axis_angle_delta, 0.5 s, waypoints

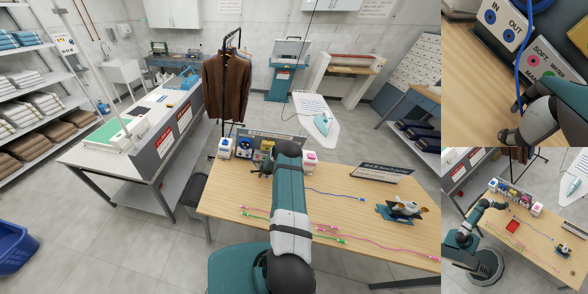R 657 -169 826, 0 0 -100, 96 -29 0, 20, tips 15 22 124, 15 71 125, 6 43 74. Base. Camera 22 167 1726, 72 -5 -69, -7 -100 0

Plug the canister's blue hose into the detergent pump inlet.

position: 0.0 0.0 3.5; rotation: 0.79 -0.19 0.59 0.1; gripper: 2.0; thumb: 0.0 0.0 0.0; index: 0.0 0.0 0.0; middle: 0.0 0.0 0.0
base: 0.0 0.0 0.0
